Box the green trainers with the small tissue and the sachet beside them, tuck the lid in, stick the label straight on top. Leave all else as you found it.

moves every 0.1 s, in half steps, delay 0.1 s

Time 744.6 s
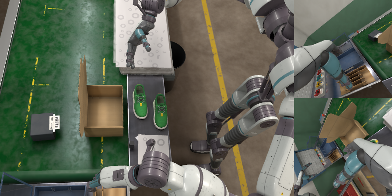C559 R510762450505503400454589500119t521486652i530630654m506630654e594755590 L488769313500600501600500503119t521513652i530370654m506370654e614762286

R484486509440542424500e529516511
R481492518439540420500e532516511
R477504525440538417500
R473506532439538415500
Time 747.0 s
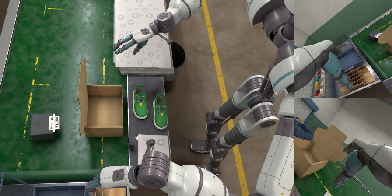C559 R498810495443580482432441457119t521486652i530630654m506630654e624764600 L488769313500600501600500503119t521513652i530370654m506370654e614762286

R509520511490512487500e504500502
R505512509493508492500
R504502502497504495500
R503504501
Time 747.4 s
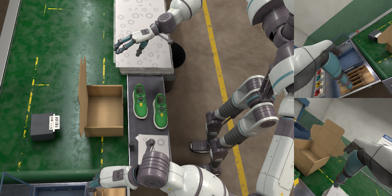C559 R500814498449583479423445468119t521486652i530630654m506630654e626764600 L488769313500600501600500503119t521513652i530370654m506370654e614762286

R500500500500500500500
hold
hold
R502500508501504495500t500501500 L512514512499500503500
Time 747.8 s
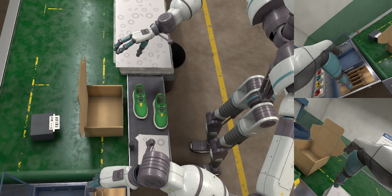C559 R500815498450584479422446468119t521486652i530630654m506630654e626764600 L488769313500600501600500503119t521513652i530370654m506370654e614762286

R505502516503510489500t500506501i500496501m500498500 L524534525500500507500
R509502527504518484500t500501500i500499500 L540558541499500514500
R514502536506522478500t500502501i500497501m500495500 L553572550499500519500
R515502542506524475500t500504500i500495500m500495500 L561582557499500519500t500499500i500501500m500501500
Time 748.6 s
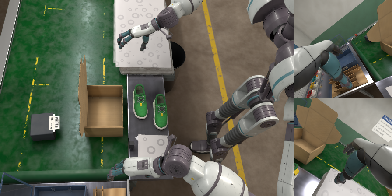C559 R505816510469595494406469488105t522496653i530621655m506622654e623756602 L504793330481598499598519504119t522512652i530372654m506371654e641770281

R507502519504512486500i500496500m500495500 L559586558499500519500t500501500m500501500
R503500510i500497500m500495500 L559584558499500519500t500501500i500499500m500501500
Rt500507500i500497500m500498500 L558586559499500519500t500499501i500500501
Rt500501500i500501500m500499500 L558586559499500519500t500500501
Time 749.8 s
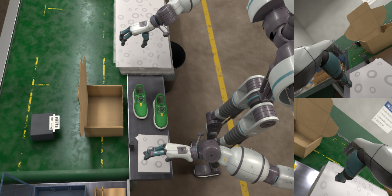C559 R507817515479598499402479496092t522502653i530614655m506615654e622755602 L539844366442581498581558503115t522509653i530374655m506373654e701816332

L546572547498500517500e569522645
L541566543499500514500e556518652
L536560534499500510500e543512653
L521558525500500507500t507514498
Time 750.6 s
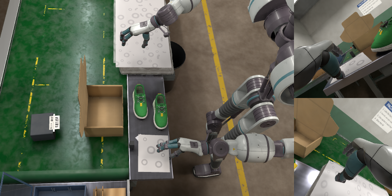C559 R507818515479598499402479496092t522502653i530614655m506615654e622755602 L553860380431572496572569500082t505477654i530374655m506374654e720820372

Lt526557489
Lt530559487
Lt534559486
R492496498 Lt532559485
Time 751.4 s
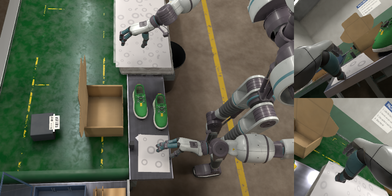C559 R507817515479598499402479496092t522502653i530614655m506615654e621756602 L552858379430571495572570499088t508482655i530374655m506374654e720820370

Lt536565477
L494536501t538566477
L497524502
L496510505
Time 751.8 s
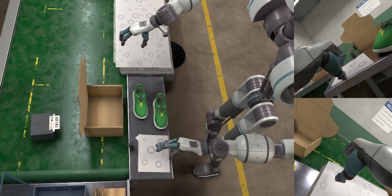C559 R507817515479598499402479496092t522502653i530614655m506615654e621756602 L552858379430571495572570498091t511485656i530374655m506374654e720820369

L492478502t516532487
R497490502501502502500 L491440501t485481510
L510468501t479473514
L513494499t484476510
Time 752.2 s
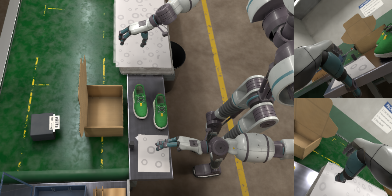C559 R506816516479598499402479496092t522502653i530614655m506615654e621755602 L551854380430571497571570502119t538534643i530374655m506374654e720819369

Lt492486505
hold
hold
hold
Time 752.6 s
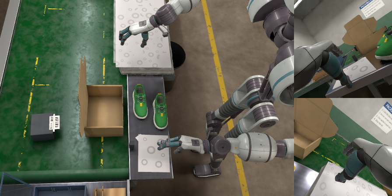C559 R506816515479598500402479496092t522502653i530614655m506615654e621756602 L553853380429571497571571503116t522510653i530374655m506374654e722819370

hold
L504506500
L504506500
hold
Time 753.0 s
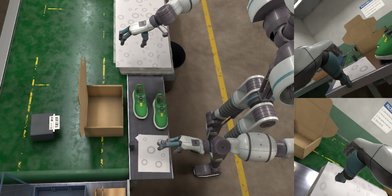C559 R506816515479598500402479496092t522502653i530614655m506615654e621756602 L553853380429571497571571503115t522509653i530374655m506374654e722819370

hold
hold
L502520499
L502538499
L498562501
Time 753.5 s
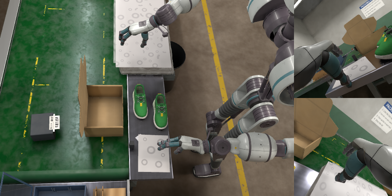C559 R506816515479598500402479496092t522502653i530614655m506615654e621756602 L553854380430571497571571503115t521509653i530374655m506374654e722819371

L497574502
L496580500
L495574499
L495562499
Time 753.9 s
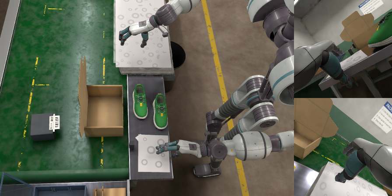C559 R506817515479598500402479496092t522502653i530614655m506615654e621756602 L552870380429571497570571503115t521509653i530374655m506374654e717823390

L497548499
L500536500e486506513
L503528501
L512516500i500501500
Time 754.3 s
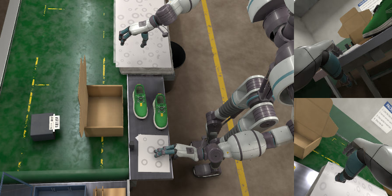C559 R506817515479598500402479496092t522502653i530614655m506615654e621756602 L551879380429570497570571503116t521509653i530374655m506374654e714824394

L521512500
L530510499i500505501m500505501e526488489
L535508500i500507502m500506501e533484485
L539508500i500508502m500507501e534482487
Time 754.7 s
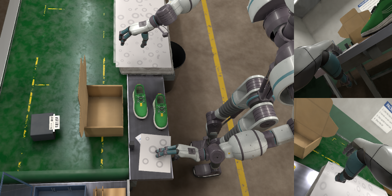C559 R506817515479598500402479496092t522502653i530614655m506615654e621756602 L555880380428570497570572503119t521509653i530370653m506370654e716823396

L538508501i500509503m500509502e532482491
L538508501i500509503m500509502e531482486
L536508502i500510503e530482485
L536510502m500510501e529482486
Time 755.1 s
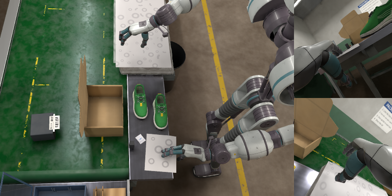C559 R506817515479598500402479496092t522502653i530614655m506615654e621756602 L562879380428570497569572503119t521509653i530370653m506370654e723819395

L535510500i500511503m500510501
L532512500m500510501
L523512500i500511503e515490486
Lm500510501e511494482
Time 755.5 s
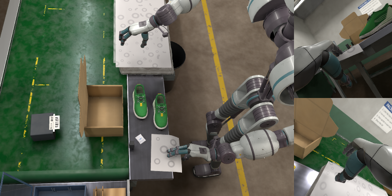C559 R506817515479598500402479496092t522502653i530614655m506615654e621756602 L569879381428569497569572503117t521509653i530372654m506372654e729816394

L506512499i500511502m500510501
Li500512502
Lm500510501
Li500511502
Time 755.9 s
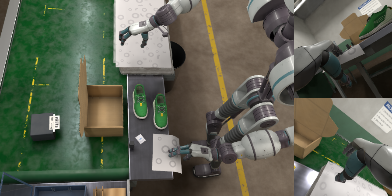C559 R506817515479598500402479496092t522502653i530614655m506615654e621756602 L570879381428569497569572503116t521509653i530374654m506374654e729815393

Li500511503
hold
Lm500510501
hold
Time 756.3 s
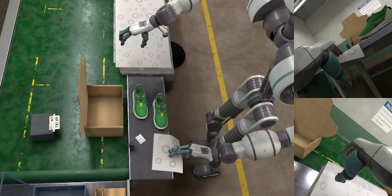C559 R506817515479598500402479496092t522502653i530614655m506615654e621756602 L570879381427569497569573503115t521509653i530374654m506374654e729815393

Li500511503
Lm500510500
Li500512503
hold
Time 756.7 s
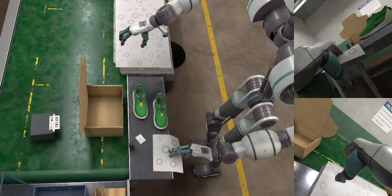C559 R506817515479598500402479496092t522502653i530614655m506615654e621756602 L570879381427569497569573503115t521509653i530374655m506375654e729815393

hold
hold
Li501511502m500508501
hold
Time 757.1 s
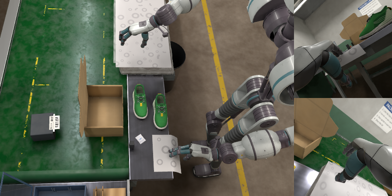C559 R506817515479598500402479496092t522502653i530614655m506615654e621756602 L570879381427569497568573503114t521509653i530375655m506375654e729815394

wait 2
Lm500507501
L500514500
L493514500m500507502
L486514499
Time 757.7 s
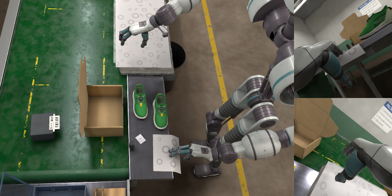C559 R506817515479598500402479496092t522502653i530614655m506615654e621756602 L570879381427569497569573503114t521509653i530375655m506375654e729815394

L474514499i500510502m500506502
L468514498
L466514497i500509502m500505501
L468514498i500508502
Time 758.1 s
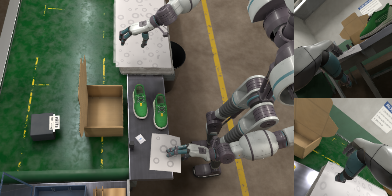C559 R506817515479598500402479496092t522502653i530614655m506615654e621756602 L566879381427568497568573503113t521509653i530376655m506376655e726817393

L476514498
L484514500m499504500
Li500508502
hold
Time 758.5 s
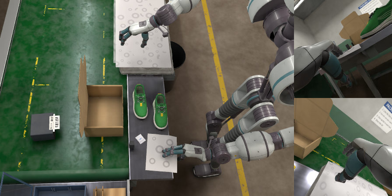C559 R506817515479598500402479496092t522502653i530614655m506615654e621756602 L561879380427568497568573503114t521509653i530375655m506375655e723820392

Lm500504501
L499512498i500508502
hold
hold
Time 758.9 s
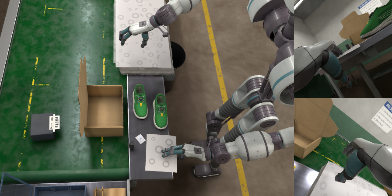C559 R506817515479598500402479496092t522502653i530614655m506615654e621756602 L561879380427569497569573503115t521509653i530375655m506375655e723820391

L497504499
L500498500
L511494498
L525490499t500499500i500503501m500501500
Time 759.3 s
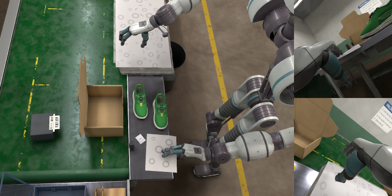C559 R506817515479598500402479496092t522502653i530614655m506615654e621756602 L561878380428569497569572503113t521509653i530377655m506376655e723820391

L539494503i500501500
L544498504t500498500i500499499m500500499
L533502501t500498500m500499499
L516502500t500495501m500501500
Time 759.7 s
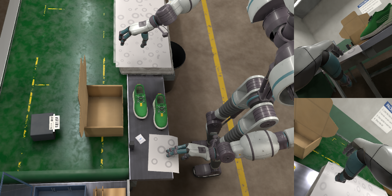C559 R506817515479598500402479496092t522502653i530614655m506615654e621756602 L568877381429571497571571503109t521508653i530379656m506378655e729816391

L502498499t500499500m500501500
L496496500t500496500i500503500m500505500
L493492500t500494500i500507500m500508500
L491492501t500491500i500509500m500510500
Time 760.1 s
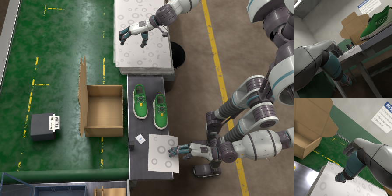C559 R506817515479598500402479496092t522502653i530614655m506615654e621756602 L569876381429571497571571503105t522505654i530379655m506379655e730815391

L491490501t500490500i500510500m500511500
L490492499t500490500i500510500m500511500
L490492499t500490500i500510500m500511500
L491492501t500491500i500510500m500510500
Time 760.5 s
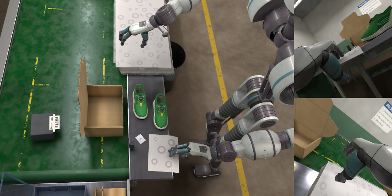C559 R506817515479598500402479496092t522502653i530614655m506615654e621756602 L567874380429571497571571503081t522493654i530391655m506393655e729815390

L493492500t500491500i500510500m500511500
L493492500t500491500i500511500m500505500
L490490499t500491500i500511500m500505500
L490490499t500491500i500506500m500506500
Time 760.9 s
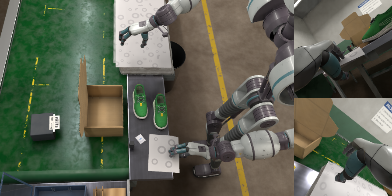C559 R506817515479598500402479496092t522502653i530614655m506615654e621756602 L566873380429571497571571503057t522482654i530404655m506405655e728816388

L490492499t500490500i500506500m500509500
L493492500t500489500i500507500m500511500
L491492501t500489500i500509500m500511500
L490492499t500489500i500510500m500511500
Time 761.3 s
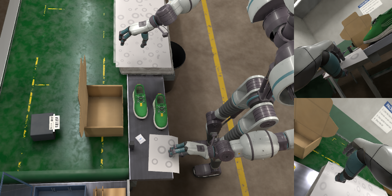C559 R506817515479598500402479496092t522502653i530614655m506615654e621756602 L563871380429571497571571503036t522470654i530414655m506414655e728817387

L490490499t500489500i500511500m500511500
L493490500t500495499i500507499m500506499
L493494500t500495499i500507499m500506499
L496494500t500495500i500506500m500506500
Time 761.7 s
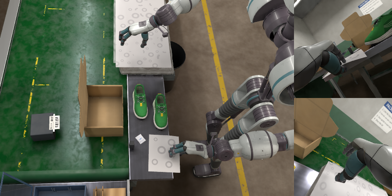C559 R506817515479598500402479496092t522502653i530614655m506615654e621756602 L561869380430571497571571503011t522458653i530427655m506427654e726817386

L498486501t499497500m500504500
L500474500t500496500i500505500m500505500
L500454500t500495500i500507500m500505500
L500440500i500506499m500505500
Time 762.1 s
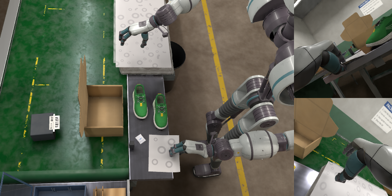C559 R506817515479598500402479496092t522502653i530614655m506615654e621756602 L561866380430571497571571503002t521454653i530432655m506432654e727817385

L500444500t500495500i500507499m500505500
L500458500t500493500m500504500
L500478500t500494498m500501499
L500492500t501488496i500509497m500504498
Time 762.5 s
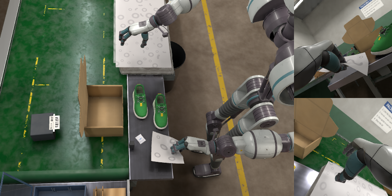C559 R506817515479598500402479496092t522502653i530614655m506615654e621756602 L561855380430571497571570503000t521452655i530435656m506437655e729815380

Lt502482494i499513495m501506497
Lt502480493i499513495m501507497
hold
Lt502481494
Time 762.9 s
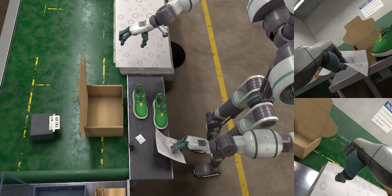C559 R506817515479598500402479496092t522502653i530614655m506615654e621756602 L561854380430571497571570503000t521451654i530436655m506438655e729815380

L500498500
L498498501
L498498501
hold
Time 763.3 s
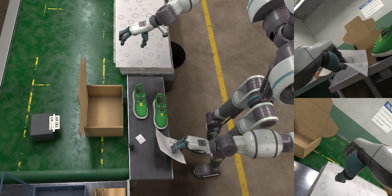C559 R506817515479598500402479496092t522502653i530614655m506615654e621756602 L561854380430571497571571503000t521450654i530436655m506438655e729815380

hold
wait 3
L492480502502500499500
L483456507502500496500
L470426513504498495500e477510453
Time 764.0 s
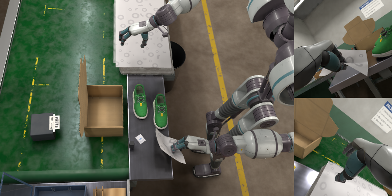C559 R506817515479598500402479496092t522502653i530614655m506615654e621756602 L560852380430571497571570503000t521450654i530436655m506438655e729815379

L463410517506496494500e465516448
L454402520506496494500e445528458
L448408526507496492500e426536460
L440420533508496490500e404542454
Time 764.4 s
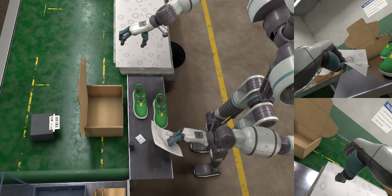C559 R506816515479598500402479496092t522502653i530614655m506615654e621756602 L553835384433574499574567507000t521450654i530436655m506438655e722819370

L432424538510496489500e384548468
L426446543513494486500e368552496
L416448551514494487500e348550498
L412456556513494486500e339544506
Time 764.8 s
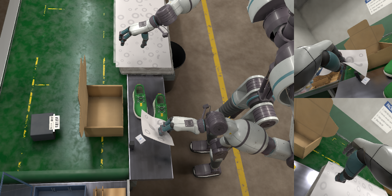C559 R506817515479598500402479496092t522502653i530614655m506614654e621756602 L540821391439579502579560514000t521450654i531435656m506438655e699829365

L409460555514494485500e333532503
L409460558515494486500e330516498
L409468555515494486500e335502495
L410480557514494485500e343492497
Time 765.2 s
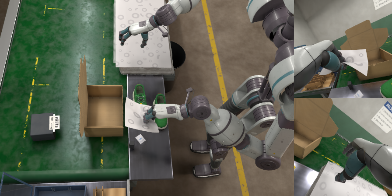C559 R506817515479598500402479496092t522502653i530614655m506614654e621756602 L521812403447584507583550523000t521450654i531435656m506438655e665836365

L410486560517494485500e349484495
L408494561517494485500e363476499
L408504561517496485500e373470500
L408506561518496487500e379464499
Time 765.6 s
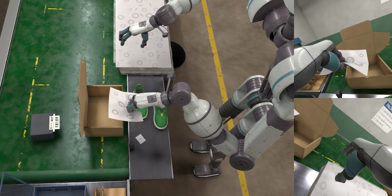C559 R506817515479598500402479496092t522502653i530614655m506614654e621756602 L503810416456589515587538533000t521450654i531435656m506438655e634833365

L411516559518496487500e394464501
L421526551516498488500e412464496
L435538543516498488500e439472503
L455564526516498491500e474486499
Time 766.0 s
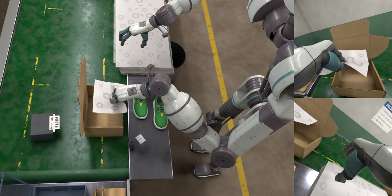C559 R506817515479598500402479496092t522502653i530614655m506614654e621756602 L485813428464590524589525539000t521449654i531435656m506438655e611825365

L473574518514498492500e490492483
L485568506510498494500e499496478
L492552502510498497500e507502492
L497530499
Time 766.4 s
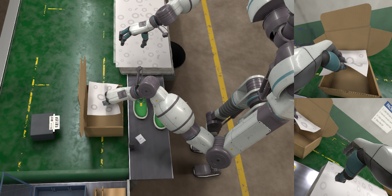C559 R506817515479598500402479496092t522502653i530614655m506614654e621756602 L478826433470590531589516542000t522449654i531435656m506438655e606822363

L500512500
L500500500500500500500
hold
hold
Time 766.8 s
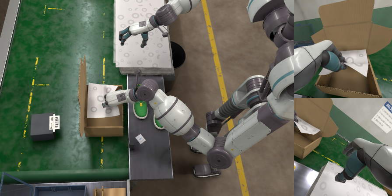C559 R506817515479598500402479496092t522502653i530614655m506614654e621756602 L477830433470590533589514543000t522449654i531435656m506438655e607823363

hold
hold
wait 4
L500514500
L499528498501500497500
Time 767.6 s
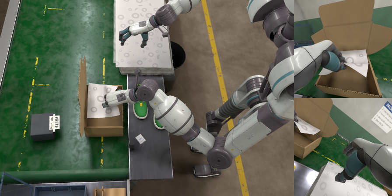C559 R506817515479598500402479496092t522502653i530614655m506614654e621756602 L477830433470590533589514543000t522449654i531435656m506438655e607823363

L499548498502500496500
L496558498502500496500
L497568499501502495500
L495564499500502493500e503502498
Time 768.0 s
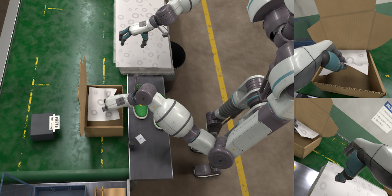C559 R506817515479598500402479496092t522502653i530614655m506614654e621756602 L477841433473590534590511543000t522449654i531435656m506438655e610824364

L495556499502502492500e499498498
L494550497502500492500e498498501
L496546498500500493500
L496546498499502491500
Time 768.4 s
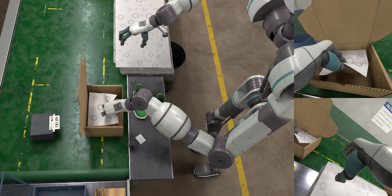C559 R506817515479598500402479496092t522502653i530614655m506614654e621756602 L476852432478591535591505542000t522449654i531435656m506438655e610824364

L497536499500502493500
L496522498500502496500
L500512500
hold
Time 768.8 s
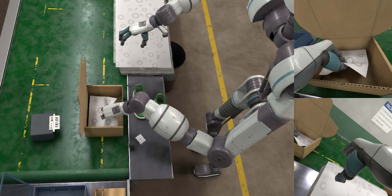C559 R506817515479598500402479496092t522502653i530614655m506614654e621756602 L476859432483592535591502541000t522449654i531435656m506438655e609824365

hold
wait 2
Lt501486495i499511496m500503498
Lt500501498i499498499m499492499
Lt500517500i499484501m500481500
